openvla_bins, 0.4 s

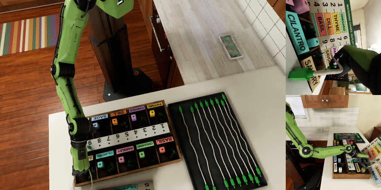R -293 346 829, -47 75 47, 52 67 -54, 0, tips 9 38 123, 23 55 125, 7 45 63, -10 43 56. Base. Camera 1934, -2 -43 -90

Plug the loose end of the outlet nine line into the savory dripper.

127 122 129 118 156 117 0 128 128 128 128 128 128 128 128 128 128 128 128 128 128 128
